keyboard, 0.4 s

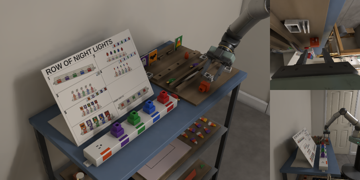R 318 766 1110, -53 64 -56, 72 0 -69, 50. Base. Camera 1703, 0 61 80, 100 0 0

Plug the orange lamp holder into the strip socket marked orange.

> a12 r7 s13 i19 l18 x2
